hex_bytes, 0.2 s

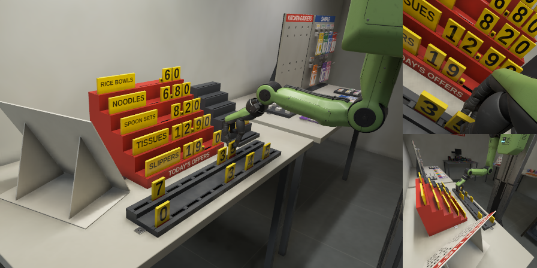R 138 441 1060, -1 100 -4, -79 2 61, 6, tips 15 35 125, 24 56 126, 6 57 125, -10 40 66. Base. Camera 526, 2 36 93, 100 -7 0

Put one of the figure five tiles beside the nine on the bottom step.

80487E76F7E08017FEFFF8118677D77F47D77ED8007CF7E98007FF7E9800800800
